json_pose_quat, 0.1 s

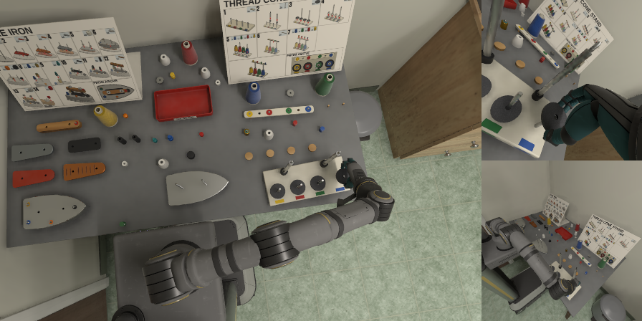R 253 -533 94, 0 1 -100, 99 -13 0, 44, tips 13 10 104, 18 68 105, 3 66 105. Base. Camera 152 -180 1095, 19 -3 -98, -15 -99 0
{"arm": {"position": [0.253, -0.533, 0.094], "rotation": [0.002, -0.750, -0.661, -0.002], "gripper": 0.044, "thumb": [0.013, 0.010, 0.104], "index": [0.018, 0.068, 0.105], "middle": [0.003, 0.066, 0.105]}, "base": [0.000, 0.000, 0.000]}

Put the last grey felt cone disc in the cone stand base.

{"arm": {"position": [0.253, -0.534, 0.089], "gripper": 0.029, "thumb": [0.014, 0.027, 0.102], "index": [0.018, 0.057, 0.104], "middle": [0.003, 0.060, 0.104]}}
